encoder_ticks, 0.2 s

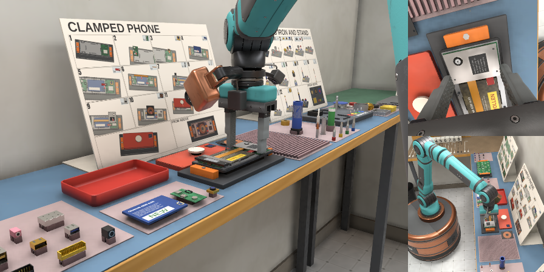R joints 56 15 93 0 71 -135, 471 -613 42, 0 0 -100, -98 20 0, 65. Camera 179 99 248, 47 -85 -24, -88 -48 -1
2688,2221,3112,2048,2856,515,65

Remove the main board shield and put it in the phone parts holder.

2688,2220,3107,2048,2863,515,59
